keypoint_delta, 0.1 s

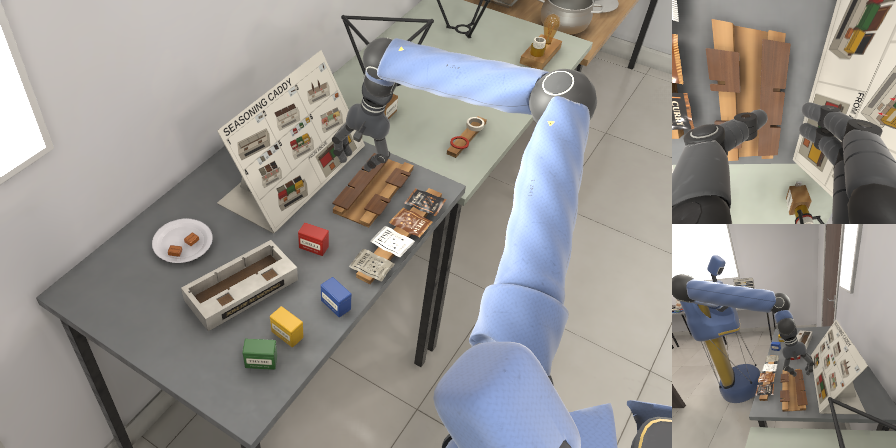R 60 1230 1420, -18 98 8, -87 -20 45, 44, tips 0 -34 177, 15 33 178, -15 33 178. Base. Camera 1333, 0 72 69, 100 0 0

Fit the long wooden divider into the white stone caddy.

R503507506502502500497499509t500499500i500500500m500500500 B500500500
